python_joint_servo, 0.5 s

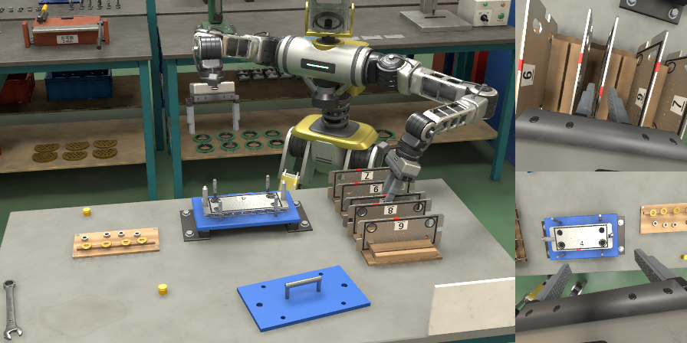R joints 107 13 -91 50 101 -87 -10, 608 -74 265, 22 17 -96, 74 -67 5, 110. L joints 70 79 -69 102 96 -75 -30, 440 365 99, 21 -27 -94, -78 -62 0, 24. Torso joints 403. Base. Camera 2046 847 1002, -78 -43 -45, -48 88 1
right.servo_j([1.876, 0.221, -1.584, 0.870, 1.764, -1.521, -0.175])
right.gripper.move(0.110)
left.servo_j([1.217, 1.380, -1.205, 1.781, 1.684, -1.301, -0.530])
left.gripper.move(0.024)
torso.move(0.403)
base.move(0.000, 0.000, 0.000)

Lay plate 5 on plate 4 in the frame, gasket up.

right.servo_j([1.876, 0.222, -1.584, 0.871, 1.764, -1.521, -0.175])
left.servo_j([1.221, 1.379, -1.202, 1.780, 1.686, -1.310, -0.529])
left.gripper.move(0.000)
